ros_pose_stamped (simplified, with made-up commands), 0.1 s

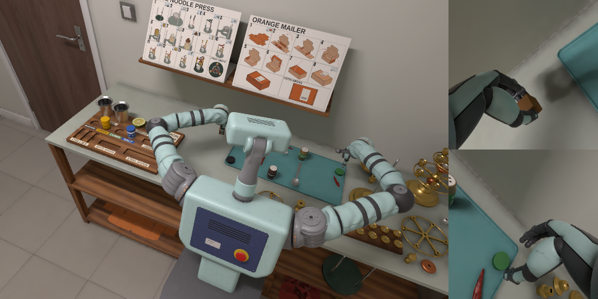R 659 -350 107, 0 0 -100, 100 -1 0, 53, tips 12 7 104, 18 72 106, 3 72 105. L 638 258 70, 1 0 -100, -97 -25 -1, 23, tips 13 -22 104, 17 -58 105, 3 -58 105. Base. Camera -452 -83 1056, 68 20 -70, 36 -93 9
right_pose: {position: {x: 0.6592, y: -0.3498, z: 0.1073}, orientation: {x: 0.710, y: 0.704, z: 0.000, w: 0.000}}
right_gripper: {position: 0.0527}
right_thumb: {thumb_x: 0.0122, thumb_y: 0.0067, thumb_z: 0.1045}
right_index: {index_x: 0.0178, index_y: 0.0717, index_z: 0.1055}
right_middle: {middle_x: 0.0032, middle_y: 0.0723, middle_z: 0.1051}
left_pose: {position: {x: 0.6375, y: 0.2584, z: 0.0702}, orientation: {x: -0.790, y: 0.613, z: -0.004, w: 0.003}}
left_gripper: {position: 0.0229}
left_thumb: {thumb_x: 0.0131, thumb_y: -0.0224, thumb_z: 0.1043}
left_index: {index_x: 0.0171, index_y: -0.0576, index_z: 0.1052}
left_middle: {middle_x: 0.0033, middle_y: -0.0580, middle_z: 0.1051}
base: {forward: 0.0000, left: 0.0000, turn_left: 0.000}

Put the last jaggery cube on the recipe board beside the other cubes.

right_pose: {position: {x: 0.6592, y: -0.3496, z: 0.1073}, orientation: {x: 0.711, y: 0.704, z: -0.001, w: 0.001}}
right_gripper: {position: 0.0528}
right_thumb: {thumb_x: 0.0123, thumb_y: 0.0064, thumb_z: 0.1045}
right_middle: {middle_x: 0.0033, middle_y: 0.0725, middle_z: 0.1051}
left_pose: {position: {x: 0.6094, y: 0.3020, z: 0.0738}, orientation: {x: -0.776, y: 0.631, z: 0.000, w: 0.001}}
left_gripper: {position: 0.0084}
left_thumb: {thumb_x: 0.0140, thumb_y: -0.0344, thumb_z: 0.1013}
left_index: {index_x: 0.0169, index_y: -0.0489, index_z: 0.1031}
left_middle: {middle_x: 0.0037, middle_y: -0.0548, middle_z: 0.1043}
base: {forward: 0.0001, left: -0.0002, turn_left: 0.000}
